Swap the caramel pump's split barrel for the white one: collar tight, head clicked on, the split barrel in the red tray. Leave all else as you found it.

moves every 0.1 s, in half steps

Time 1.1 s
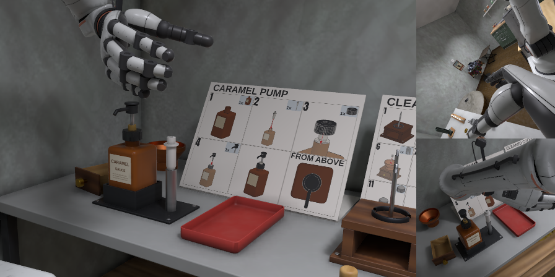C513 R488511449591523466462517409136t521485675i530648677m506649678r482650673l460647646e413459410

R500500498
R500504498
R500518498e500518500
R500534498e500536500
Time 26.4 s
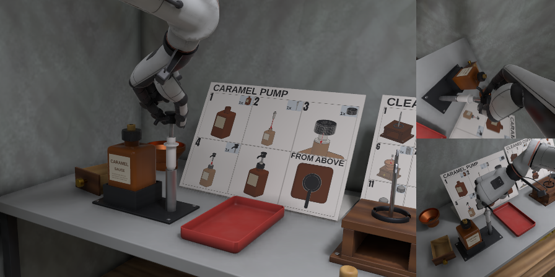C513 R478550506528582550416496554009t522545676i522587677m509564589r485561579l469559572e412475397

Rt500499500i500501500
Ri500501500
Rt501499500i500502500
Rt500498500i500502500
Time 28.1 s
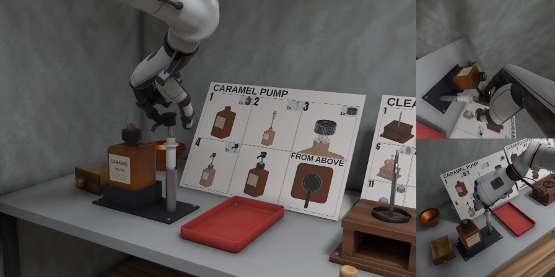C513 R478550505528582549416496555032t521529676i521604678m509562605r486557594l470556584e412475397

R481454475494512501500
R469444481488516506500
R466454495481520512500
R476470507473526519500
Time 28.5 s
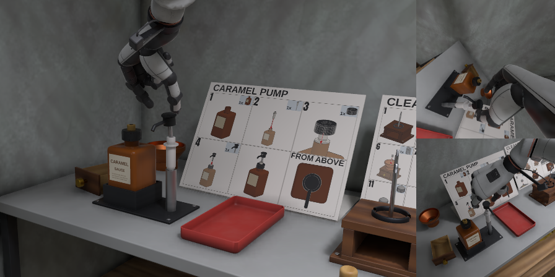C513 R472540502529589536425498566033t521529676i521605678m509562605r486557594l470555584e406475392

R487484511469532522500
R493494515469536522500
R493496515471540520500
R492496517474542517500
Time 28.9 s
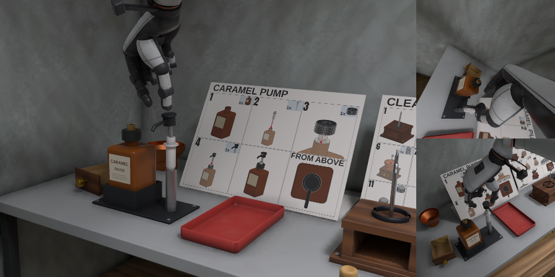C513 R470540503520598506446506584033t521529676i521605678m509562605r486557594l470556584e411475397

R490498518474544515500
R490500518475546511500
R490502518475548509500
R488502518480550508500
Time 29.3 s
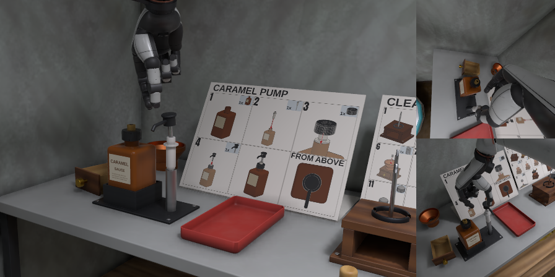C513 R467540506508598480477521595033t521529676i521605678m509562605r486557594l470556584e415476404

R488502518483552504500
R488502518484554500500
R488502518486556499500
R488502516490556498500
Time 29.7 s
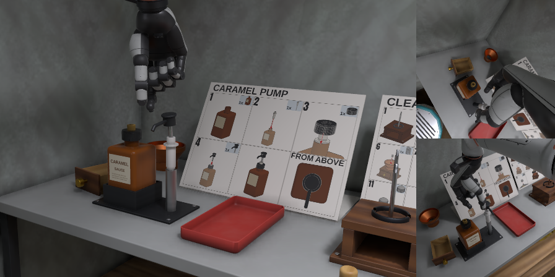C513 R464541510495594467517533593033t521529676i521605678m509562605r486557594l470556584e416477408

R487502513493556494500
R487502513496558491500
R487502513498558489500
R487502511500556490500
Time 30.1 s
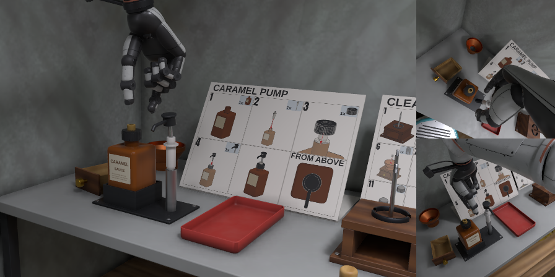C513 R461542513486594468557534575033t521529676i521605678m509562605r486557594l470556584e415477410

R485502511503554488500
R484502509505552485500
R484502509510554482500
R484502507512552482500
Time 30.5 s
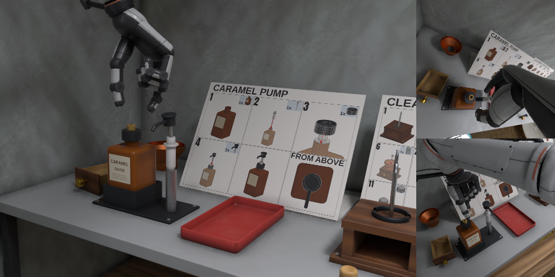C513 R458543516486597480586522546033t521529676i521605678m509562605r486557594l470555584e413477410

R485502503515548481500
R487506501517546479500
R487508501519544480500
R484518507516542485500
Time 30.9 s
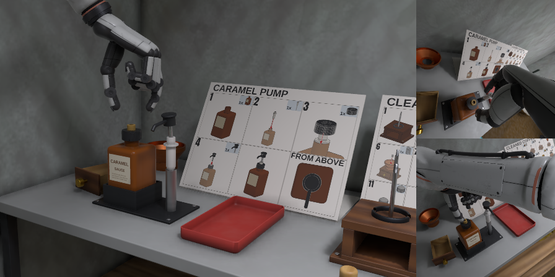C513 R456544517497600497599504515033t521529676i521605678m509562605r486557594l470555584e410476408

R484530509510540490500
R490546508503540495500
R495556503500540500500
R498556500498538502500
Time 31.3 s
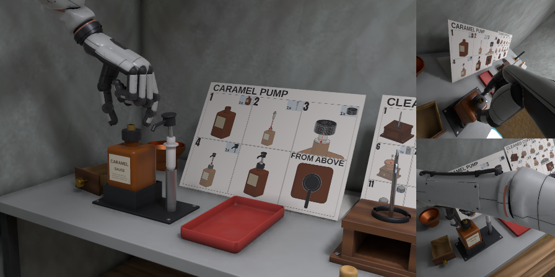C513 R454555519500600500599500484033t521529676i521605678m509562605r486557594l470555584e410478416

R500548498498534502500t500502500i500498500
R500528498500518500500t500508500i500493500
R500510498500506500500t500510500i500489500
Rt500502500i500498500
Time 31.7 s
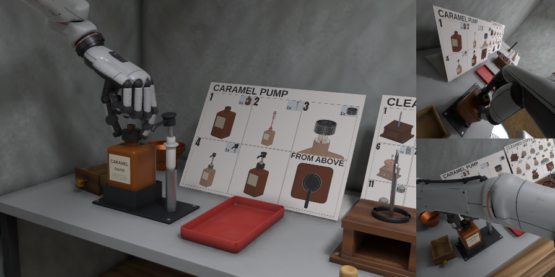C513 R454560519500600500596500472022t522537676i521600678m509562605r486557594l470556584e411480422

Rt501510498i502489498m500500497r500500497l501500498
Rt502521494i503477494m500499495r500500496l501501496
Rt503529491i504469490m500500495r500500496
Rm500500495r500500496l501501496
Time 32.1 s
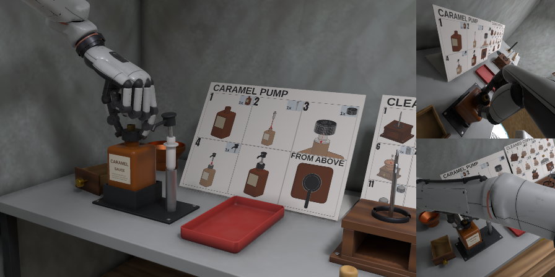C513 R454560519500600500596500472018t522540675i522598678m509562600r486557590l470556581e411480422

Rt502530490i504466489m500500496r500500496l501501497
Rt502530491m500500496r500501496l500501497
Rm500500496r500501496l500501497
Ri506467490m500500496r500501496l500501497
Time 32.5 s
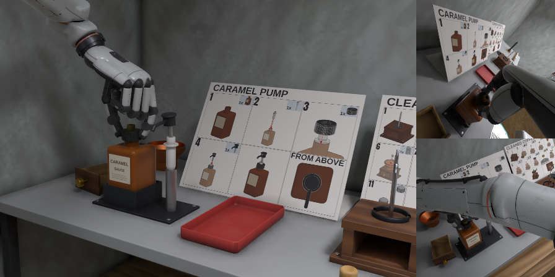C513 R454560519500600500596500472018t522540676i521598677m509562594r486558584l470558576e411480422

Rt503530490m500500496r500501496l500501497
R498498498500498500500
R500498498500488500500m500501497r499501498l500501498
R500498498500472500500
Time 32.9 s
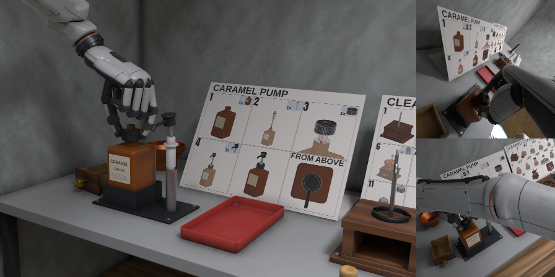C513 R454560519500600499598500478018t521540676i522598678m509562590r486559581l469559573e410480421

R500498498500444500500m500502498r499502498
R502496500500418500500
R502496500502408502500
R500496500504408501500
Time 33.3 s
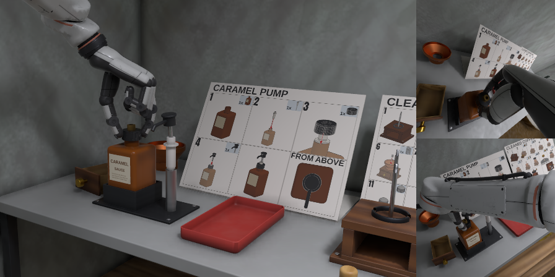C513 R454560519499600498593501537019t520540676i522598678m509564589r485560580l469560572e410476406

R500496500504420501500
R500496500504432501500
R500498500504438501500
R500498500504446501500t507531490
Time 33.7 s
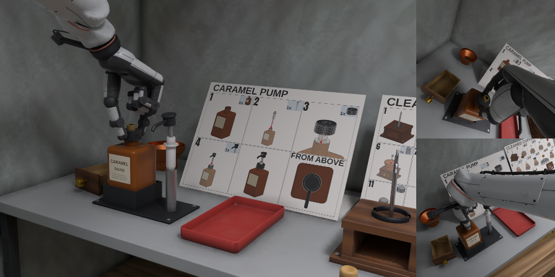C513 R454560519500600498562501579019t519539676i522597678m509564589r485560580l469560572e408475395

R500498500502452500500
R500498500502454502500
R502498502502456502500
R502498502502454502500
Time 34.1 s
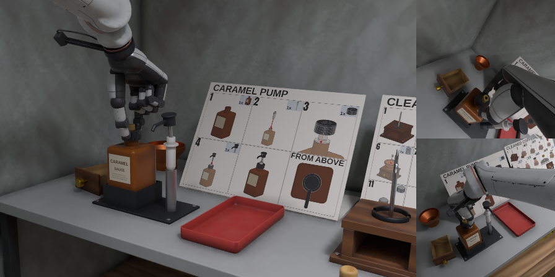C513 R455560519501600499535501594020t521539676i523596678m509564589r485560580l469560572e408475394

R500500500502454502500
R500500500502454502500i503470490
R500500502500452502500
R498500502500448502500
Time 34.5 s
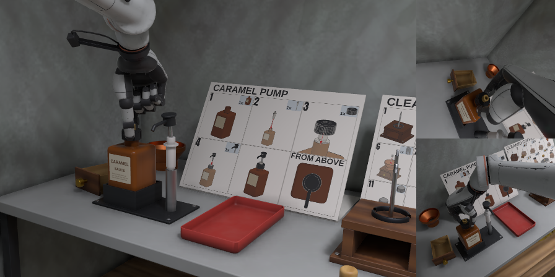C513 R455559520501600499495501600020t522538676i521596677m509564589r485560580l469560572e411475399

R498500502500442502500t503530490i505471491
R498500502499438504500
R498500502499432504500t503529491i505473492
R496500501499424504500
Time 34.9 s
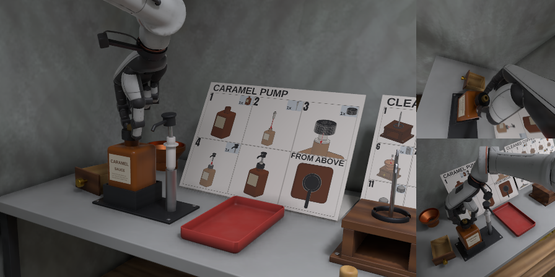C513 R455559520502600501448500585020t522538676i522596678m509564589r485560580l469560572e418477408

R496502501497418503500
R494502501495412503500
R494502499495424503500
R496502499495460505500t502530491
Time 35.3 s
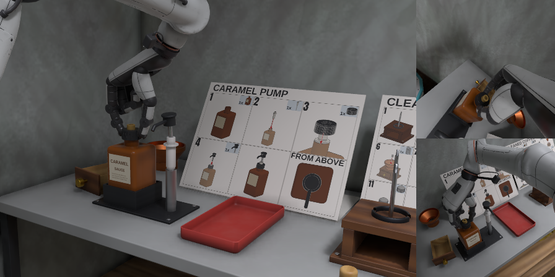C513 R455559521501600502410501544020t523538676i522596678m509564589r485560580l469560572e428483424

Rt502531490i503473491
hold
R494502499498500502500
hold
hold
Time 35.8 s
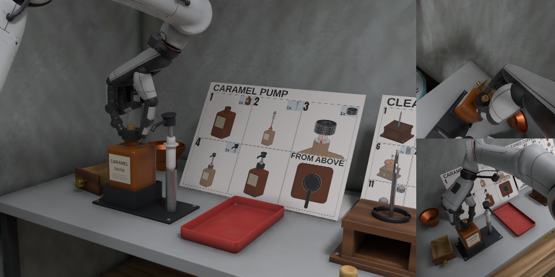C513 R455559521500600500409500542020t523538676i521595677m509564589r485560580l469560572e430484426

R495502497498504502500t501518496i502484496
R495502495500506502500t500502500i500498500
R495502495500508502500t500499500i500501500
R495502497498514502500t501500500i500502500
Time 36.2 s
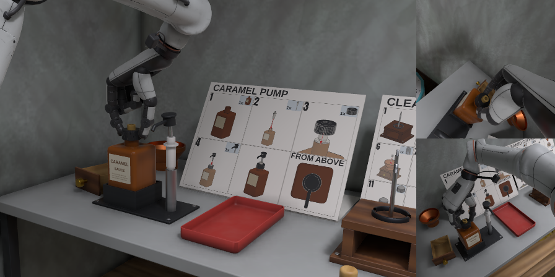C513 R454559520500600501411500546024t522535677i521596678m509564589r485560580l469560572e429483425

R497502497498544500500t501500500i500502500
R497500495500576500500t501499499i500503500
R495496493502586500500t501494499i500506500m500499505r500498503l500499502
R497496493502582500500t500494500m500499508r500497509l501497507
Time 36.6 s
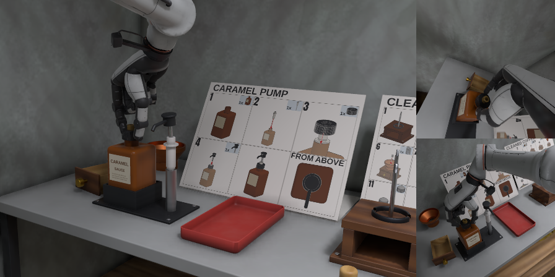C513 R454559520499600499446501584031t522530676i521602677m509563592r486559582l469559574e421478413

R499498496502576498500t499496501m500499508r500500507l500498504
R499498496502568498500i500502501m500500509r500499504l501497505
R497496495503560497500t499501500m500499508r500500503l501498504
R497498497501558496500t500501500m500500503
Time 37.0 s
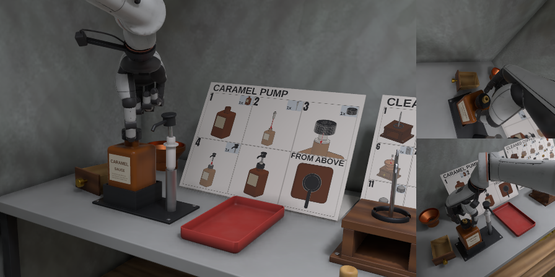C513 R454559520499600499493501600034t521528677i521605678m509562603r486558589l469555581e413475401

R497498497500554498500m500500503r500500503l501500503
R498498498500550498500r500500503
R498498498500548498500r500500503l500500502
R497498497500546498500r500499502
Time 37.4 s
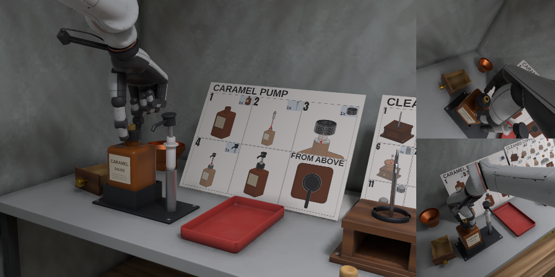C513 R454559520499600499527501596034t521528677i521605678m509562605r486558593l470555584e409475395

R498500498500546498500
R498500498500548498500l501501501
R498500500500548498500
R498498500498548498500
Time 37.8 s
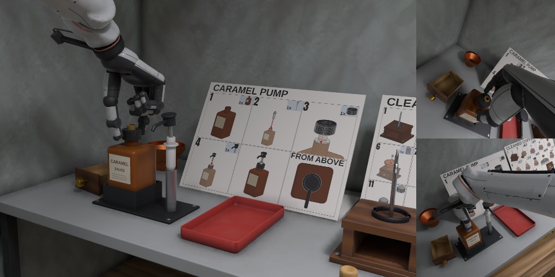C513 R454559520499600500562501579034t521528677i521605678m509562605r486557594l470556585e408475394

R500500498498556498500
R502500498498566498500
R502500500498574498500
R502498500498582498500
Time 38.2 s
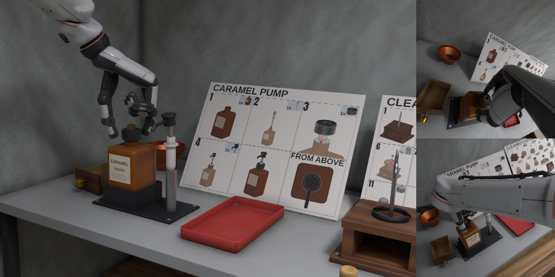C513 R454559520499600501592501539034t521528677i521605678m509562605r486557594l470556585e409475400

R500500498498594500500
R500500498496600499500
R502500500497600497500t500503500i500495500
R502502500497596497500t500505500i500493500
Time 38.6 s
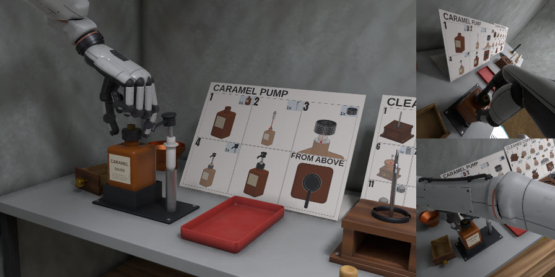C513 R454559520499600501597501477032t522529677i521604679m509562605r486557594l470556585e410479420

R502502498496592499500t500505500i500493500
R500502498498568502500t500505500i500498499
R500502498498536502500t500504500
R499500496498518500500t500504500
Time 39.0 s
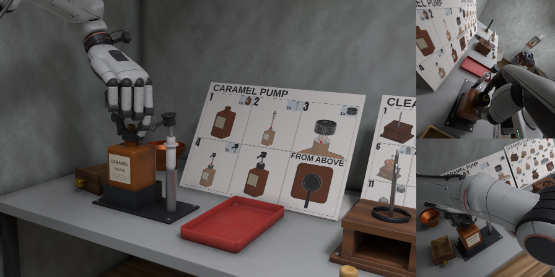C513 R454559520499600500574501432024t522536677i521601678m509562605r486557594l470556585e413486436

Rt500505499i501492499m500500499r500500499l500500499
R500500498498484500500t501515496i502480496m500500496r500501496l500500496
R500498498500456500500t502526492i504469492m500499495r500500496
R500496498500430500500t503530490i505466489m500500495r500500496l501501496
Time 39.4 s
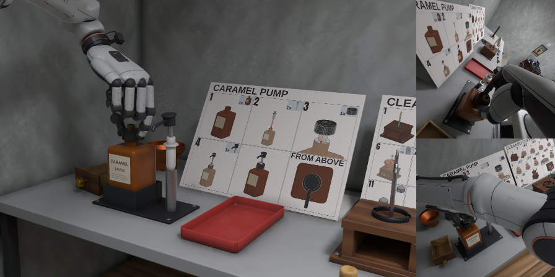C513 R454560520500600499586500449019t522540676i522598678m509562601r486557590l470556581e412484433

R500496498500412500500t502531490i505465489m500500495r500500496l501501496
R500496500502404500500t502529490i505467489m500500496r500501496
R498496500504402501500t502528491i505468490m500500496r500501496l501501497
R498496500504404501500t502525492i504470491m500500496r500501496l500501497
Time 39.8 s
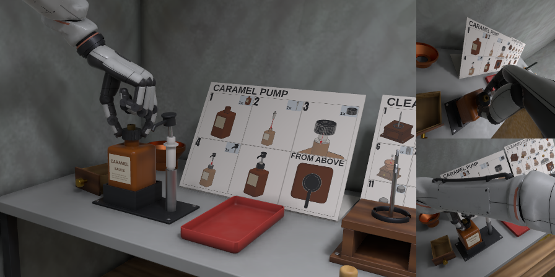C513 R454560519499600498600501509018t521540676i522598678m509562596r486558585l470557577e410477412

R498496500504406501500t503524493i504472492m500500496r500501496l500501497
R498496500504412501500t503523493i504473492m500500496r500501496l500501497
R498496500506428501500t503521494i504474493m500501497r499501497
R498496500506442501500i504475493m500502498r499502498l500501498
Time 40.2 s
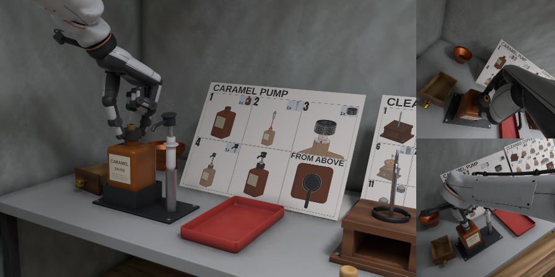C513 R454560519500600498571501571019t521539676i521597678m510563590r486559580l469559573e409475397

R498496500504450501500t503520495i504476494
R498496500502450502500t503519495i504477494m500501499r500502499
R500498500502452502500
R500498500502454502500i504479495
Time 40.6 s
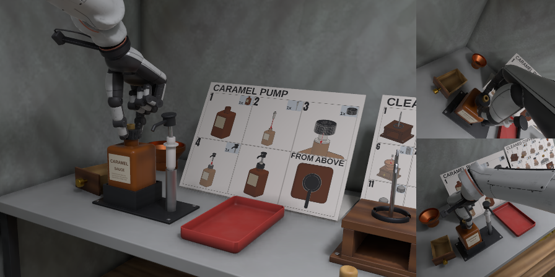C513 R454559520501600499540501592021t521538676i521597678m509564589r486561579l469559572e408475394

R498498500502454502500t502519495i503480495
R498498498502454502500t502518495
R498500498502454502500t502519495
R500500498500450502500
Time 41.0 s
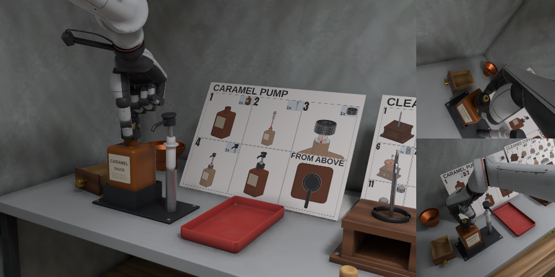C513 R454559520501600499505501600021t521538676i521597678m509564589r486561579l469559572e410475397

R498500500500448502500
R498500500500446502500
R498500500500442502500
R498500500500434502500
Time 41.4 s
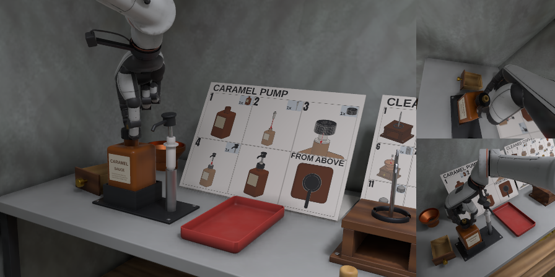C513 R454559520501600500463500593021t521538676i521596678m509564589r486561579l469559572e415476405

R498500498500426502500
R498500498497420503500
R498502498495412503500
R496502499495420503500
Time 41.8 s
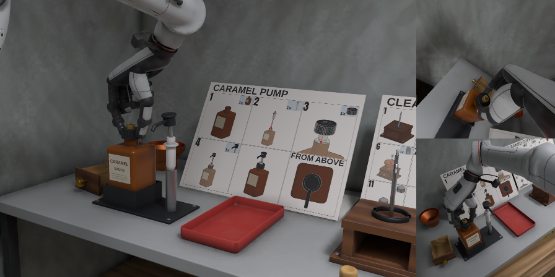C513 R454559520501600501420500560021t521537676i521596678m509564589r486561579l469559572e426481419

R496502499495454503500
hold
hold
R498502498498502500500t501518496i502484496
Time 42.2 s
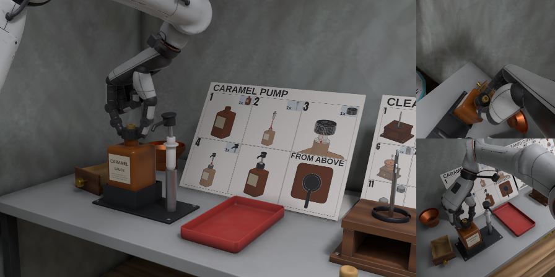C513 R454559520500600500410500543021t522537676i521595678m509564589r486561579l469559572e429484426

R498500498498506500500t501508498i501493498
R498500498498508500500t500499500i500501500
R498502498500514500500
R498500498500544500500t501500500i500502500
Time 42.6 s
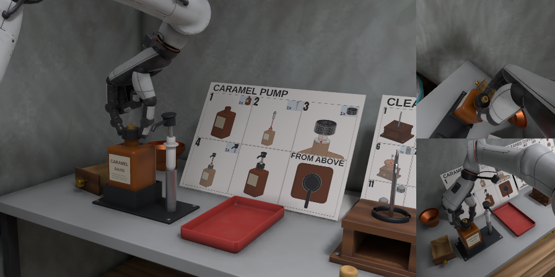C513 R454559521499600500415500552026t521533677i521596678m509564589r486561579l469559572e429483424

R499500496500574500500t501500500i500503500
R499498496500586498500t501498500i500504500
R499496496503584497500t501495500i500506501m500498507r500500504l501498505
R499496496503576497500m500497510r500498505l500498504
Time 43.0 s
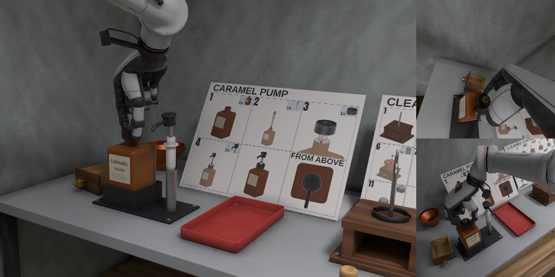C513 R454559520499600498460501591032t522529677i521602678m510562593r486560582l469558575e419477410

R501496496503566497500t500497500i500503500m499498511r500497510l501497508
R501498496503562497500t499500500m499500508r500499506l500499505
R500498498503558497500i500501500m500501506r500500505l500500504
R500498498503554497500r500500503l501500502
